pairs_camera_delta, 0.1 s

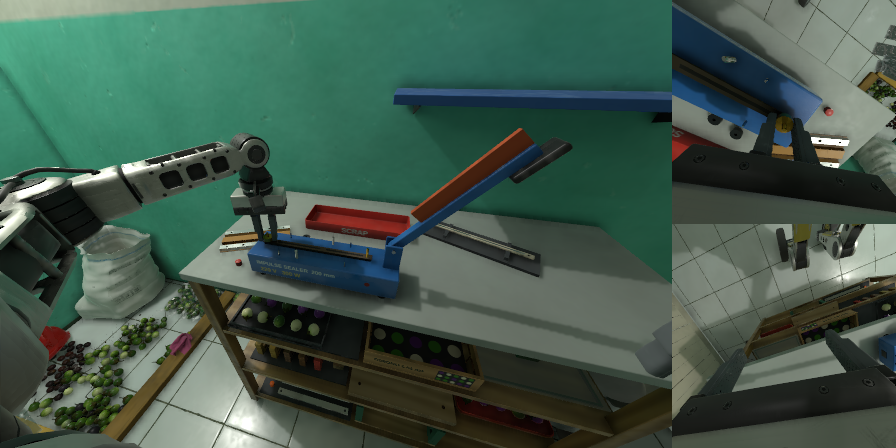R 337 131 177, 0 83 56, -93 -21 31, 110. L -171 28 560, 0 83 56, -100 3 -5, 22. Base. Camera 427, 0 -83 -56

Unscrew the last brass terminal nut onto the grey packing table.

R: position x=+0 y=+0 z=+0 | L: position x=+1 y=+1 z=-1 rotation rx=+0.0 ry=-23.2 rz=-15.6 grip=-22
